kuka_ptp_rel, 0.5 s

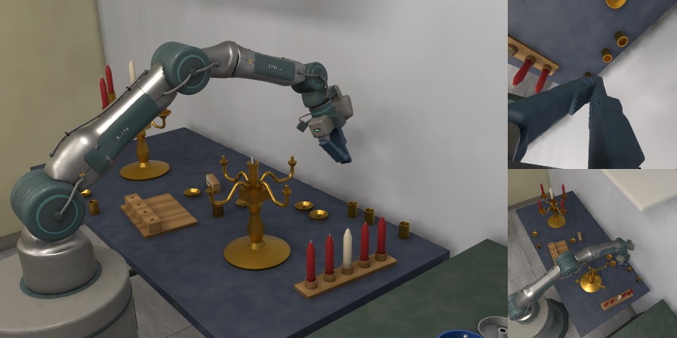R joints 5 50 59 -18 54 76, 802 -125 220, 27 -27 -92, 93 33 17, 0. Torso joints 125. Base. Camera -338 -1149 841, 58 72 -39, 77 -64 -5

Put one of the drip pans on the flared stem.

PTP_REL {A1 -5.25, A2 8.72, A3 -3.12, A4 -0.58, A5 -5.53, A6 -0.24}
GRIP(40.0)
